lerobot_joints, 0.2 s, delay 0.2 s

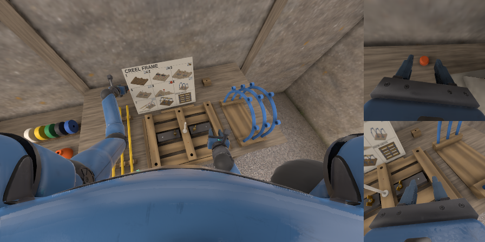R joints -29 -41 141 -34 -56 -138, 356 -180 125, 81 -8 -58, -9 -100 1, 40. L joints 24 27 65 30 -44 143, 733 419 65, 81 -2 -58, -2 -100 1, 55. Torso joints 628. Base. Head 0 63. Camera 94 0 773, 45 0 -89, 0 -100 0
{"right_j1.pos": -29.3, "right_j2.pos": -41.4, "right_j3.pos": 141.4, "right_j4.pos": -34.2, "right_j5.pos": -55.8, "right_j6.pos": -138.0, "right_grip.pos": 43, "left_j1.pos": 23.7, "left_j2.pos": 26.7, "left_j3.pos": 64.8, "left_j4.pos": 29.6, "left_j5.pos": -43.8, "left_j6.pos": 143.1, "left_grip.pos": 58, "t1.pos": 627.8, "forward.pos": 0.0, "left.pos": 0.0, "turn_left.pos": 0.0, "pan.pos": 0.1, "tilt.pos": 63.0}

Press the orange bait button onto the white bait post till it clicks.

{"right_j1.pos": -29.2, "right_j2.pos": -41.4, "right_j3.pos": 141.4, "right_j4.pos": -34.2, "right_j5.pos": -55.8, "right_j6.pos": -138.0, "right_grip.pos": 43, "left_j1.pos": 22.5, "left_j2.pos": 28.4, "left_j3.pos": 61.6, "left_j4.pos": 28.9, "left_j5.pos": -41.1, "left_j6.pos": 143.7, "left_grip.pos": 58, "t1.pos": 627.8, "forward.pos": 0.2, "left.pos": -0.1, "turn_left.pos": 0.0, "pan.pos": 0.0, "tilt.pos": 63.0}
